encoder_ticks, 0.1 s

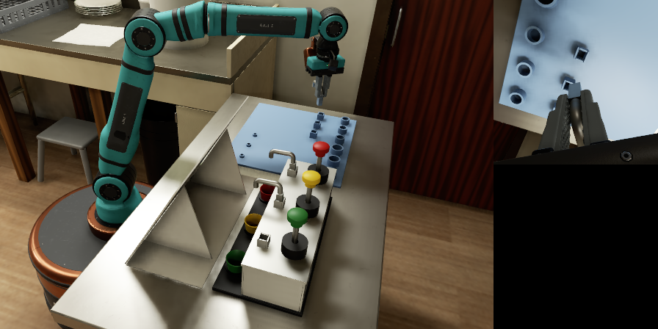R joints 15 13 77 1 90 -106, 768 -186 163, 0 1 -100, -100 -2 0, 13. Base. Camera 191 -1305 748, 23 78 -58, 96 -26 3
2218,2197,2927,2055,3067,838,13,0,0,2048

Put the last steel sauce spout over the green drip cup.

2267,2179,2932,2057,3078,1108,0,0,0,2048
